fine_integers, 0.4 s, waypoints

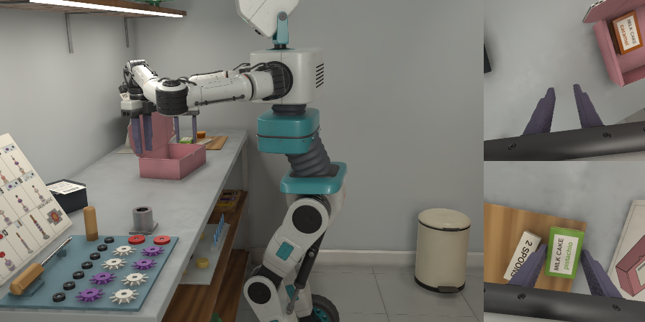R 599 -354 34, 0 0 -100, 97 25 0, 65. L 476 264 144, 0 0 -100, -26 -96 0, 35. Base. Camera -322 1683 512, 30 -92 -25, -95 -30 -3
59938,-35350,3403,-19250,-24798,-67,6470,47570,26393,14432,-31123,4188,28,3540,0,0,0

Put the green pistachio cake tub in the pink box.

59945,-35379,3387,-19252,-24800,-62,5926,47585,26393,14410,-31123,4188,28,3540,0,1,1
